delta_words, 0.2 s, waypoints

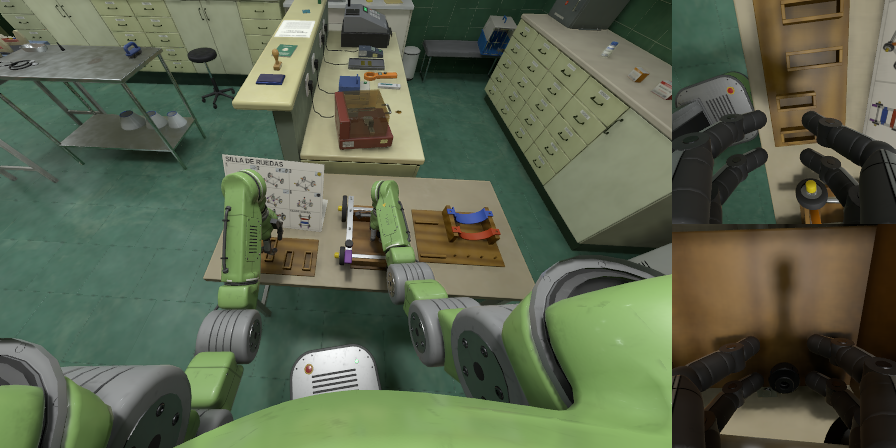R 167 799 487, 3 100 0, 7 0 100, 38, tips 18 -27 146, 18 27 146, -18 27 147, -18 -27 147. L -207 630 350, 0 100 0, 20 0 98, 29, tips 19 22 147, 18 -23 147, -18 -22 146, -18 23 147. Base. Head -8 56. Camera 818, 0 83 56, 100 0 0

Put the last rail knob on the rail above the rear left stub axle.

R down 1 near 1 tipaway 0 close 3t500502500i500498500m500497500r500503500 L right 0 open 1t500500500i500500500m500500500r500500500 B500500500 E500500
